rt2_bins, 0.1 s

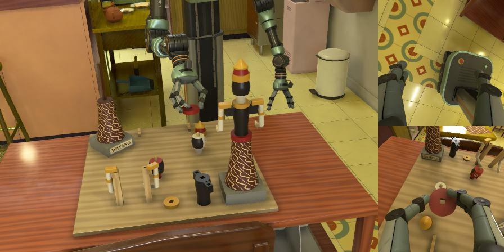R 691 -329 969, 74 -6 -67, 2 -99 11, 40, tips 0 -30 145, 12 18 144, -12 36 147. L 107 339 578, 29 -13 -95, 16 -97 19, 126, tips 0 75 145, 12 -74 147, -12 -74 147. Base. Camera 1926 -716 1571, -85 26 -46, 32 95 -6

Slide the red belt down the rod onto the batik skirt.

0 122 115 140 128 128 135 205 128 128 128 128 128 128 128 128 128 128 128 128 128 128 128 0 128 128 128 128 128 128 128 128 128 128 128 128
